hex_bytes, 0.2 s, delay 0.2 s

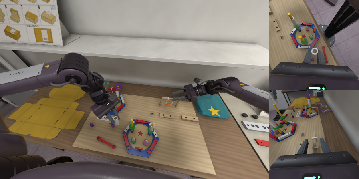R 276 483 391, -83 54 13, 16 0 99, 42. L -94 414 192, 32 91 -28, -65 0 -76, 18. Base. Camera 619, 0 73 69, 100 0 0

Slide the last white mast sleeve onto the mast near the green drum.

8008008008008008009EE8F070C7F58158057D5FFF800800800
